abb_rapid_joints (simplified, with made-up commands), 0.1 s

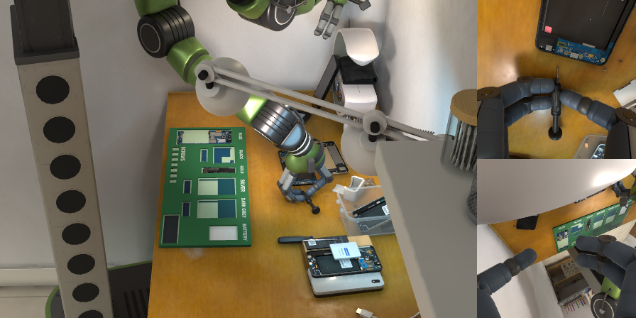R joints -32 46 53 27 -94 154, 541 139 238, -46 -21 -86, -27 -89 36, 44, tips 0 -32 130, 12 29 131, -12 30 131. L joints -59 15 65 -41 -62 -106, 399 -179 -1, 4 0 -100, 100 0 4, 6, tips 0 12 128, 12 -11 130, -12 -11 130. Torso joints 678. Base. Camera -116 -1398 1054, 23 78 -58, 96 -28 0
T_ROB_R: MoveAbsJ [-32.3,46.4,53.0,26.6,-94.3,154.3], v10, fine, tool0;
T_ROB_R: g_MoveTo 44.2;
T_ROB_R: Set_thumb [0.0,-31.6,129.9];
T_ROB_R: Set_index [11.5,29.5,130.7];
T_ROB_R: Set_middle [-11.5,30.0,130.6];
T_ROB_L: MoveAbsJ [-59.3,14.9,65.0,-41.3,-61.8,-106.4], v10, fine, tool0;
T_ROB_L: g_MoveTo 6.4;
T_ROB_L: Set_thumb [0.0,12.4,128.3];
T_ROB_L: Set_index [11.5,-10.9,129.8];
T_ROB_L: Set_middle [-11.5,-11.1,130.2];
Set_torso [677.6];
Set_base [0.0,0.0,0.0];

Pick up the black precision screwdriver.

T_ROB_R: g_MoveTo 44.6;
T_ROB_R: Set_thumb [0.0,-31.4,129.8];
T_ROB_R: Set_index [11.5,30.0,130.1];
T_ROB_R: Set_middle [-11.5,29.9,130.0];
T_ROB_L: MoveAbsJ [-59.3,14.5,66.7,-40.9,-62.8,-107.3], v80, fine, tool0;
T_ROB_L: g_MoveTo 0.0;
T_ROB_L: Set_thumb [0.0,8.2,126.2];
T_ROB_L: Set_index [11.5,-8.3,128.6];
T_ROB_L: Set_middle [-11.5,-8.3,128.8];
Set_base [-0.1,0.0,0.0];
